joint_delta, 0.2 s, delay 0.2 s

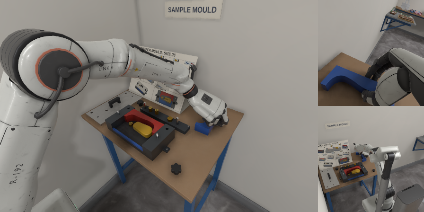R joints -1 34 86 -66 59 108, 783 -115 37, 34 2 -94, 6 -100 0, 31, tips 21 39 177, 34 91 178, 9 91 178, -14 61 79, -31 60 72. Torso joints 386. Base. Camera 226 -292 525, 60 54 -59, 64 -77 -6

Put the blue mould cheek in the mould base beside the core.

R500499497502504494519t500489500i500512500m500513500r500500505l500499502 B500500500
